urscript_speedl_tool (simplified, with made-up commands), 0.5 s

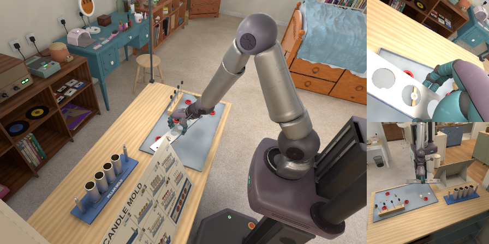R 31 738 708, 1 100 0, -78 0 62, 50, tips 15 14 124, 23 79 125, 7 79 125, -10 43 56, -22 42 51. Base. Camera 891, 5 70 72, 100 -8 0

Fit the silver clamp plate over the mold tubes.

speedl(in_tool([0.214, 0.060, -0.098, -0.01, 0.00, -0.13]), a=5)
rq_move(161)
set_thumb([0.000, 0.000, 0.000])
set_index([0.000, 0.000, 0.000])
set_middle([0.000, 0.000, 0.000])
set_ring([0.000, 0.000, 0.000])
set_little([0.000, 0.000, 0.000])
set_base([0.000, 0.000, 0.000])
